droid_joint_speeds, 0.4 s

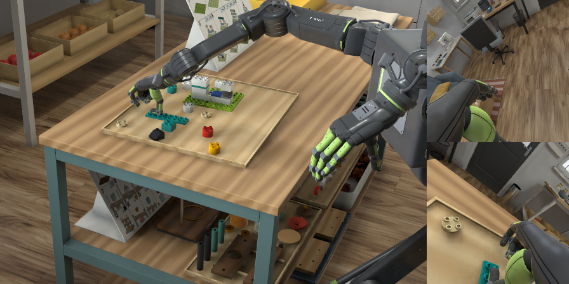R joints 94 47 -120 65 -123 51 -98, 642 -461 15, 9 -8 -99, 74 -66 12, 25, tips 16 19 106, 17 75 108, 6 43 74, -10 40 66, -21 39 60. L joints 15 100 21 124 97 -84 37, 357 355 293, 0 0 -100, -100 0 0, 96, tips 15 12 123, 21 -106 124, 4 -106 125, -13 -107 122, -28 -104 102. Torso joints 320. Base. Camera 817 1325 912, -19 -85 -49, -98 19 4

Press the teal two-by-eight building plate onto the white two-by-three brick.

[-0.07, -0.13, 0.05, -0.35, 0.18, -0.11, -0.25, 0.73, -0.001, -0.002, -0.001, 0.000, 0.000, 0.000, 0.000, 0.000, 0.000, 0.000, 0.000, 0.000, 0.000, 0.000, 0.000, 0.00, 0.00, 0.00, 0.00, 0.00, 0.00, 0.00, 0.00, 0.000, 0.000, 0.000, 0.000, 0.000, 0.000, 0.000, 0.000, 0.000, 0.000, 0.000, 0.000, 0.000, 0.000, 0.000, 0.000, 0.000, 0.000, 0.000]
